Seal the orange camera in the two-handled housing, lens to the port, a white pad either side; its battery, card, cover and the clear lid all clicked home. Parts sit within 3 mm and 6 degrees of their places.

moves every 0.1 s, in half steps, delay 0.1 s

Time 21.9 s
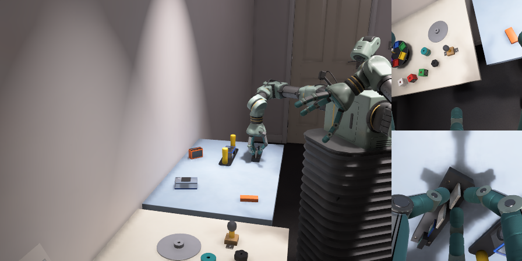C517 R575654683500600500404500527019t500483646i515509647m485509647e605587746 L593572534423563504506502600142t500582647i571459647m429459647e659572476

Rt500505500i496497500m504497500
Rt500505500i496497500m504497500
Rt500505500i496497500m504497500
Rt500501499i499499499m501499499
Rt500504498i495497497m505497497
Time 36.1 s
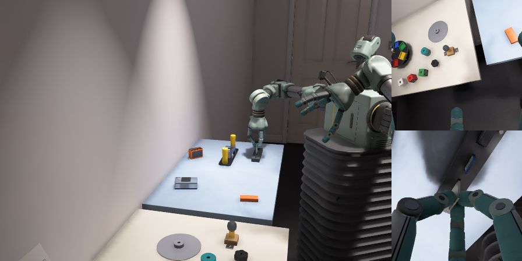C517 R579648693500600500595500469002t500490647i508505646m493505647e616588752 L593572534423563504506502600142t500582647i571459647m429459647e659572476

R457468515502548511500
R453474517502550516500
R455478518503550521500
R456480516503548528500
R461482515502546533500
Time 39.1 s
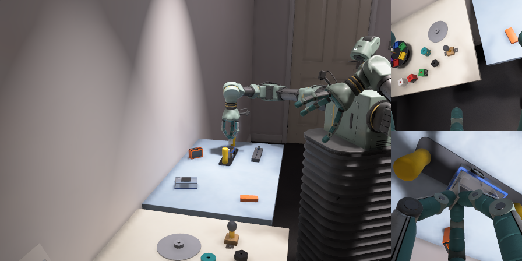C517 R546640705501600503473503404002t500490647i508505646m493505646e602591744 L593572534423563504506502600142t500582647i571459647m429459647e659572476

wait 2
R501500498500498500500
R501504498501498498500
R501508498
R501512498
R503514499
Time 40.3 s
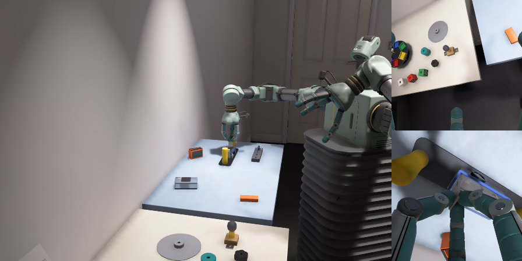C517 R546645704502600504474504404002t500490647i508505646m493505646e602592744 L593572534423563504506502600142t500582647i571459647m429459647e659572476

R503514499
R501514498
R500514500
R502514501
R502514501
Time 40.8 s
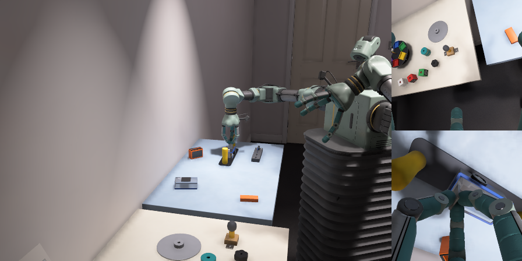C517 R546648704502600504474504403002t500490647i508505646m493505646e602594744 L593572534423563504506502600142t500582647i571459647m429459647e659572476

R503514499
R503514499
R503510499
R503506499
hold
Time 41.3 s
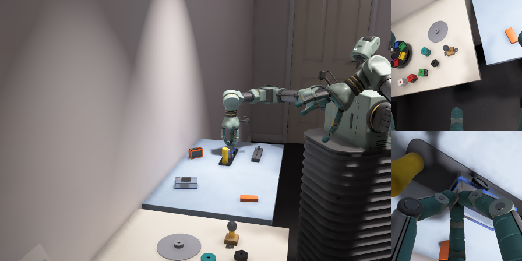C517 R546651704502600504474504403002t500490647i508505646m493505646e602595744 L593572534423563504506502600142t500582647i571459647m429459647e659572476

hold
hold
Ri498496498m502496499
Rt500503498i499498499m501498499
R503496499t500499500i501500500m500500499
Rt500498500i502501500m498501500
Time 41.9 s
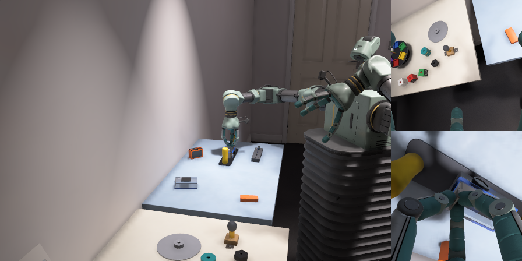C517 R546651704502600504474504404003t500489647i508505646m493505647e602595744 L593572534423563504506502600142t500582647i571459647m429459647e659572476

R503492499t500498500i503502500m497501500
R503474499t500497500i504502500m496502500
R498456499499498502500t500492499i508504500m492504500
R486448496500488507500t500485499i514508500m485508500
R471450490503478514500t500479500i519511501m480511501
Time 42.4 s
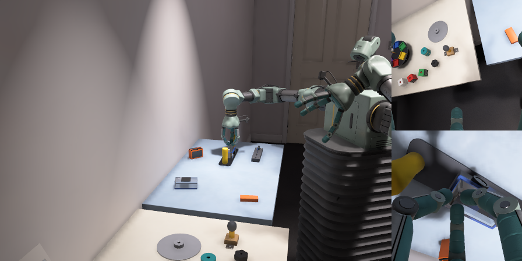C517 R546649704501600504474504403013t500484647i512508646m489507646e602594744 L593572534423563504506502600142t500582647i571459647m429459647e659572476

R460462488508472524500t500482500i517510500m482510500
R455472485510470533500i511506500
R455480485512470539500
R455484485512470544500
R452486485514470545500
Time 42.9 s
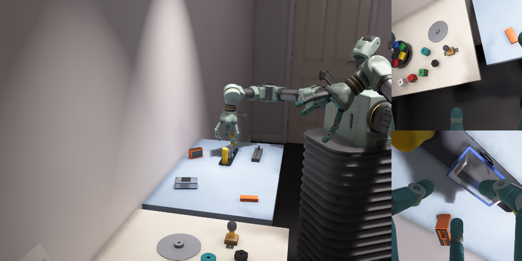C517 R539642703487599507489505401060t500461647i533519646m467519646e601592743 L593572534423563504506502600142t500582647i571459647m429459647e659572476

R451488484515470543500
R440488482516466534500
R429488477516462527500
R416490475518456517500
R408490473518454512500
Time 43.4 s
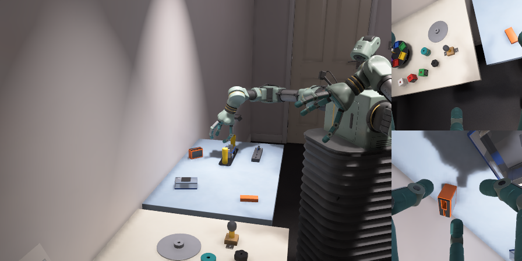C517 R528640700461591510507514401061t500461647i533519646m466519646e601594743 L593572534423563504506502600142t500582647i571459647m429459647e659572476

R405494473520452506500
R408498476519454503500
R425506479519460500500
R445512485514470500500
R466510490
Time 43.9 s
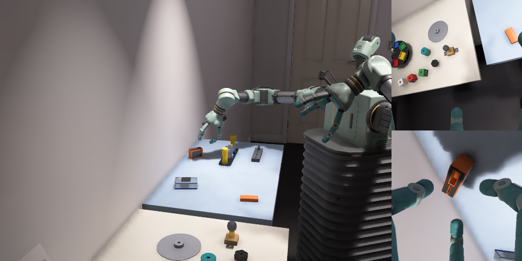C517 R510640695455589508534526410061t500461647i533519646m466519646e592596735 L593572534423563504506502600142t500582647i571459647m429459647e659572476

R484506495504490501500
hold
hold
hold
hold
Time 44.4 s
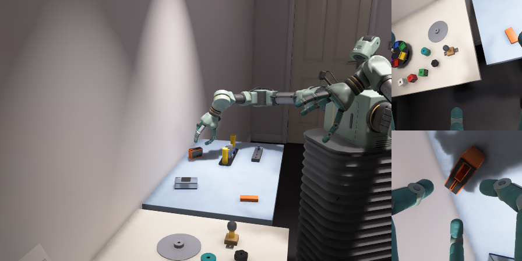C517 R506641694454588508542530414061t500461647i533519646m466519646e589596732 L593572534423563504506502600142t500582647i571459647m429459647e659572476

R499502502500500493500
R496506502498500484500
R491514503496500473500
R486520503494500462500
R482524502493500457500
R482526502493500452500
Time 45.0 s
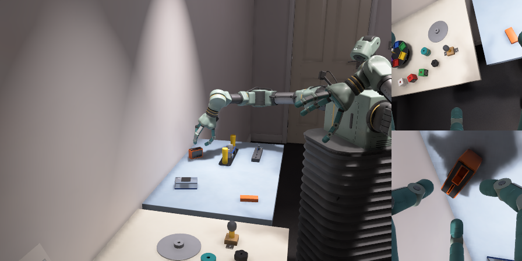C517 R505643694463593507545524414061t500461647i533519646m466519646e586596729 L593572534423563504506502600142t500582647i571459647m429459647e659572476

R482526502491500451500
R483524501492500454500
R487524501494502462500
R492526502495502471500
R497530501
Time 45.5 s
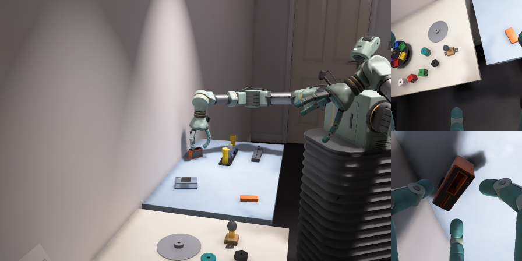C517 R502649695493600501549505413061t500461647i533519646m466519646e575593713 L593572534423563504506502600142t500582647i571459647m429459647e659572476

R500532500
R502524501
hold
hold
hold
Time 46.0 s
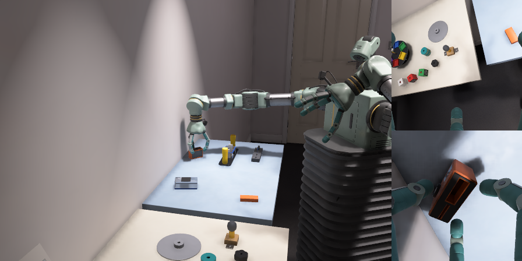C517 R501654695500600500548500413061t500461647i533519646m466519646e571594706 L593572534423563504506502600142t500582647i571459647m429459647e659572476

hold
R503500499t500504500i497498500m503498500
R504500498499500502500t500512500i490494500m510494500
Rt500512500i490494500
Rt500501500i498499500m502499500
Rt500503498i495497498m504497498
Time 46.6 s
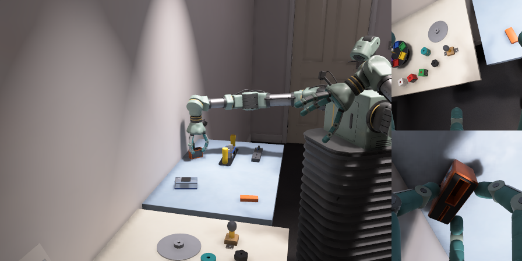C517 R501655695500600500549500413044t500471647i526515647m474515646e571594706 L593572534423563504506502600142t500582647i571459647m429459647e659572476

Rt500506497i493496497m507496497
Rt500508498i491495497m509495497
Ri494496498m506496498
Ri496495499
Rt500507498i498495499m502496499
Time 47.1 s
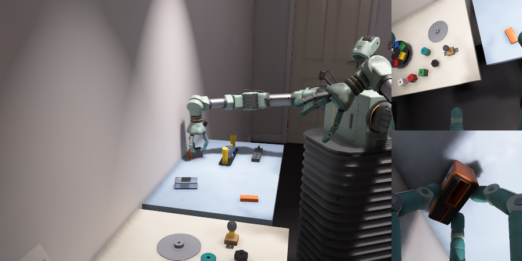C517 R501655695500600500548500413036t500472646i521514645m479514645e571594707 L593572534423563504506502600142t500582647i571459647m429459647e659572476

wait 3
Ri498495499m502495499
hold
R503494499500498500500
R504484501500494500500
R504472501500488500500m501495499
R509468501501474503500
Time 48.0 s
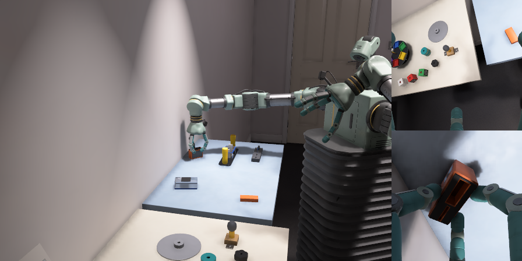C517 R501655695500600500549500413036t500472646i521513645m479514645e571594707 L593572534423563504506502600142t500582647i571459647m429459647e659572476

R512470500502462504500
R516476501501452506500t500507498i499494499
R519478500503448507500
R521482502503446509500
R521482502505446511500i499495499m500495500
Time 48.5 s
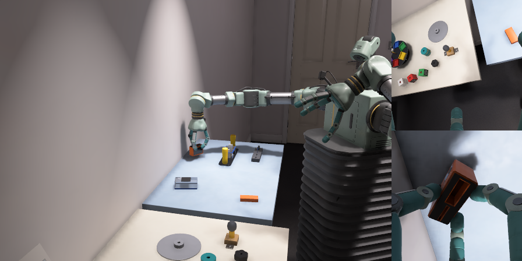C517 R503650695498600501567502426036t500471646i521513646m478513645e573592711 L593572534423563504506502600142t500582647i571459647m429459647e659572476

R522484500506446513500
R523484501506446513500
R523486501507446514500
R523486501509446515500
R523486501512446515500
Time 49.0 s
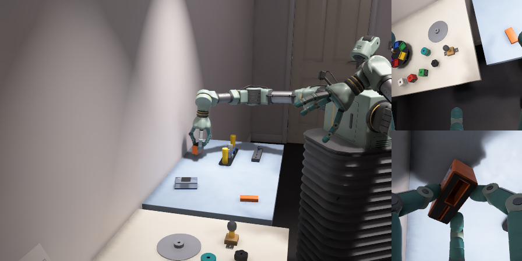C517 R506648695489599502588510453037t500471646i521513646m478513646e578591720 L593572534423563504506502600142t500582647i571459647m429459647e659572476

R523486501512448515500
R523486501513448516500
R523486498513448516500
R523488501515448517500
R523488501516448515500
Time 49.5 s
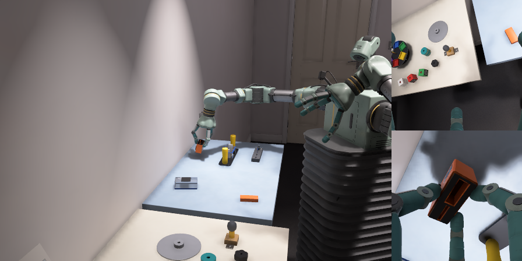C517 R509646695478598504597522486037t500471646i521513646m478513646e584590727 L593572534423563504506502600142t500582647i571459647m429459647e659572476

R523488501517450514500
R523488501519450515500
R523486498520450513500
R523488501522450514500
R524488499521450512500
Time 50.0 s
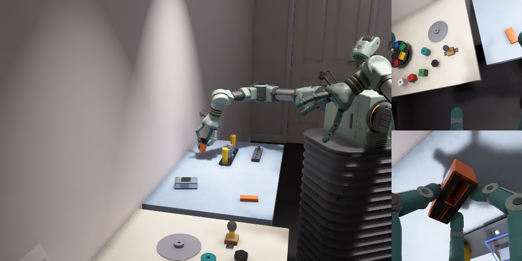C517 R513644695467594506593531521037t500471646i521513646m478513646e589589733 L593572534423563504506502600142t500582647i571459647m429459647e659572476

R523488501522450510500
R524488499523450508500
R523488501524450507500
R523488501526448505500
R523488501525450502500
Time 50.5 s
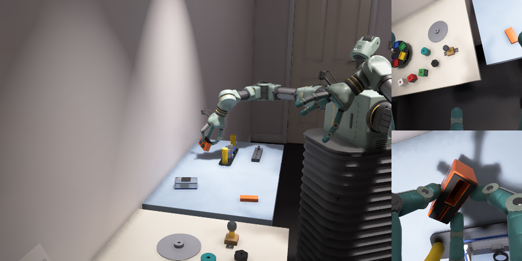C517 R517643695459591508579531553037t500471646i521513646m478513646e594588737 L593572534423563504506502600142t500582647i571459647m429459647e659572476

R523488501526450500500
R522488500526450498500
R522488500525450495500
R522488500524450492500
R523488501524450489500
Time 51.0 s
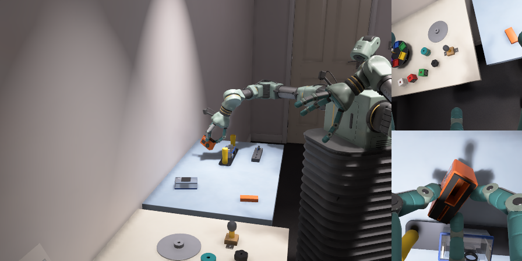C517 R520641696456590509557520580037t500471646i521513646m478513646e596586740 L593572534423563504506502600142t500582647i571459647m429459647e659572476

R523488501522450488500
R523488501522450485500
R522488500520450484500
R521488502518450483500
R521488502518450480500t500507498i496497498m505497498
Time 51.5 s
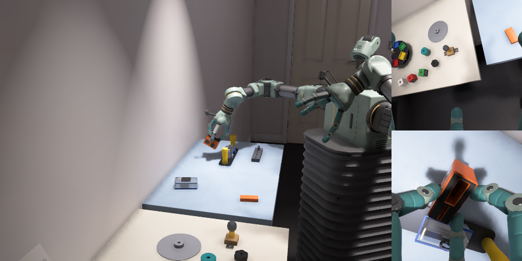C517 R524639696461591509530504595037t500471647i521513646m478513646e597584741 L593572534423563504506502600142t500582647i571459647m429459647e659572476

R521488502516450479500
R521488502514450478500
R521490502513448480500
R522488500512448479500
R522488500510448478500
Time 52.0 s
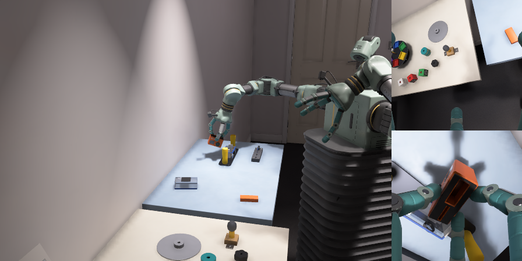C517 R528638696470595507498492600036t500471646i520513645m480513645e597582740 L593572534423563504506502600142t500582647i571459647m429459647e659572476

R519488500509448479500
R521490502507448478500
R519490500506448480500
R521490502506448480500
R521490502505448482500
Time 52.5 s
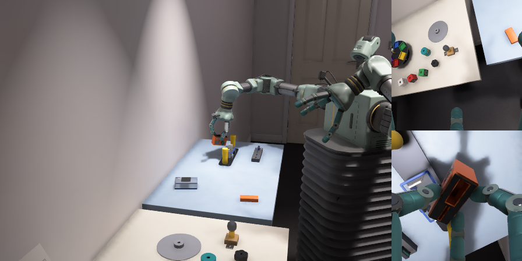C517 R532637696481598504464489593035t500471646i520513645m480513645e596580740 L593572534423563504506502600142t500582647i571459647m429459647e659572476

R521490502505448482500
R521492502502446482500
R522492500502446482500e496484495
R522492500501446484500e498484496
R523492501500446486500
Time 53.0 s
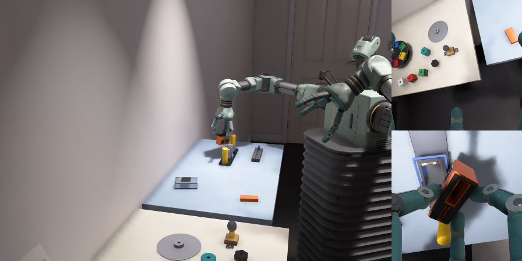C517 R535636696492600502434493575035t500471646i520513645m480513645e596578739 L593572534423563504506502600142t500582647i571459647m429459647e659572476

R523492501500446488500
R523494501499444490500
R523496501498444492500
R521500502499448494500
R518504502498454496500
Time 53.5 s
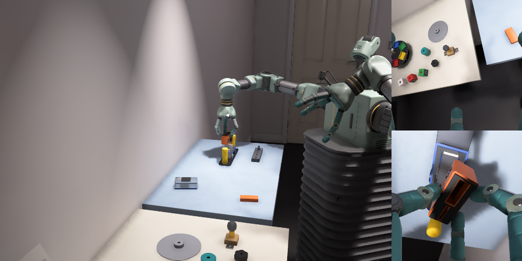C517 R539635696499600501412499547035t500471646i520513645m480513645e596575739 L593572534423563504506502600142t500582647i571459647m429459647e659572476

R512514500499466497500
R507522500
R506522499
hold
hold
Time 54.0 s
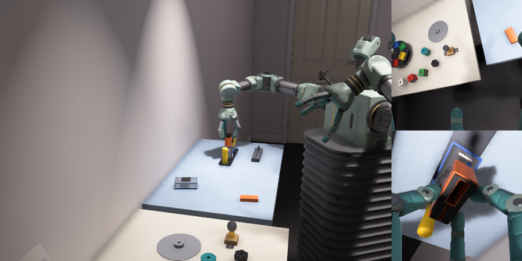C517 R541638696501600500404501528035t500471646i520513645m480513645e596576740 L593572534423563504506502600142t500582647i571459647m429459647e659572476

hold
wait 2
R502498501500498500500
R500500500
R501506498m502496499
R501510498
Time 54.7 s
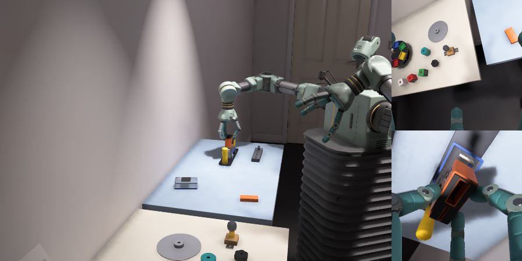C517 R541639696501600500404501527035t500471646i520513645m480513645e596577740 L593572534423563504506502600142t500582647i571459647m429459647e659572476

R503512499
R503512499
R503512499
R503514499
R503514499
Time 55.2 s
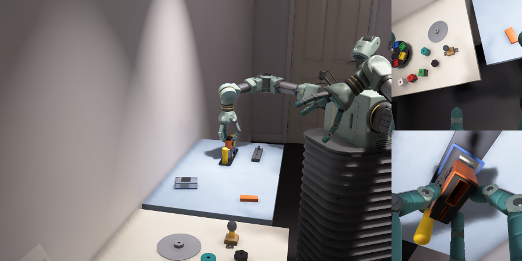C517 R541642696502600500404501526035t500471646i520514645m479513645e596578739 L593572534423563504506502600142t500582647i571459647m429459647e659572476

R502514501
R502512501
R502514501
R503514499
R503514499i498495499
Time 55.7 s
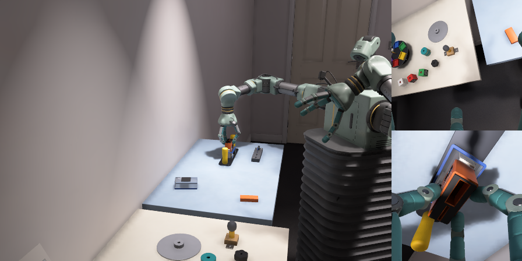C517 R541645696502600500404501526035t500471646i520514645m479513645e596579739 L593572534423563504506502600142t500582647i571459647m429459647e659572476

R503512499
R501512498
R502514501
R502514501i496497498m503497498
R502514501
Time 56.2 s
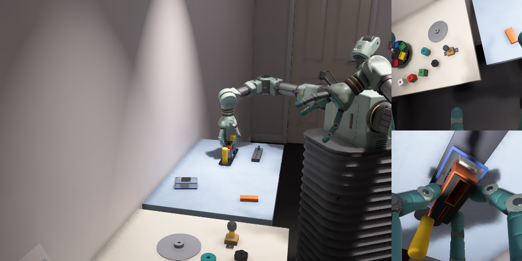C517 R541648696502600500404501526036t500471647i521513645m480513645e596580739 L593572534423563504506502600142t500582647i571459647m429459647e659572476

R503512499
R503508499
hold
Ri498496499
hold
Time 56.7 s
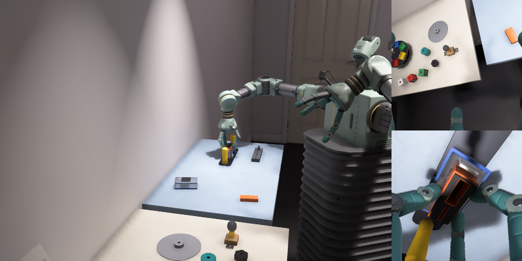C517 R541651696502600500404502526035t500471646i520514645m480514645e596581739 L593572534423563504506502600142t500582647i571459647m429459647e659572476

hold
Rt500503499i499498499m501498499
R502494501t500501500i499500500m500500501
Rt500498500i501501500m499501500
R500490500t500497500i503501500m498501500
R503476499t500497500i504501500m497501500
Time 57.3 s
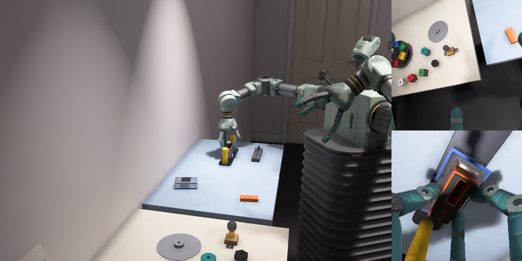C517 R541651696502600500404501526037t500470647i520514645m479514645e596581739 L593572534423563504506502600142t500582647i571459647m429459647e659572476

R504458501501500503500i504502500m496502500
R521448509503500509500i505502501m495501501
R537448520506500520500i504501501m496501501
R552460527510500533500i503500501m497501501
R561472531513500542500i502500501m498501501
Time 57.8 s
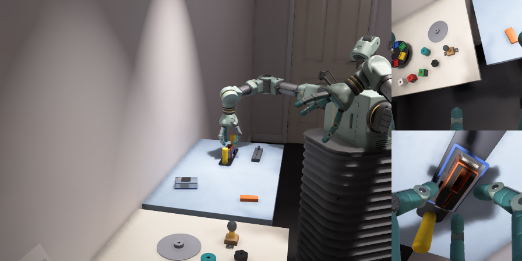C517 R543645697498600501404498526046t500467647i526516646m474516646e599579741 L593572534423563504506502600142t500582647i571459647m429459647e659572476

R567482530515500546500
R571488530515500546500i501500500m499500500
R586490533514500533500m499500500
R600492537509500515500
R603494539503502492500
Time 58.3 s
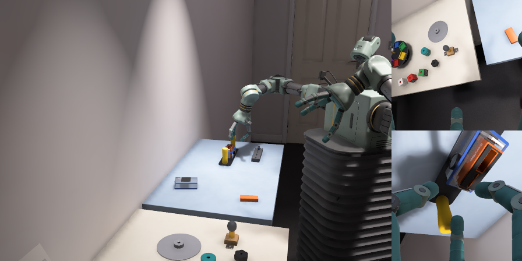C517 R554641703472595510408470525049t500467647i528516647m472517647e615582752 L593572534423563504506502600142t500582647i571459647m429459647e659572476

R600498537494502472500
R604502535491502463500
R608508533488500461500
R599514527490500472500e573524517
R582518521
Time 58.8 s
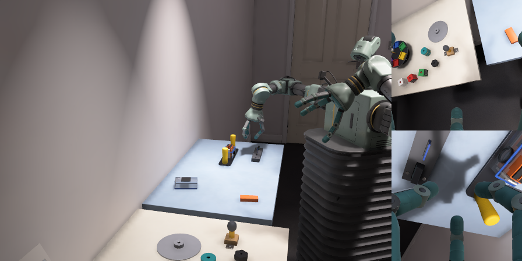C517 R573641710484598509405482526049t500467647i528516646m472517647e630585757 L593572534423563504506502600142t500582647i571459647m429459647e659572476

R554514512
hold
hold
hold
hold
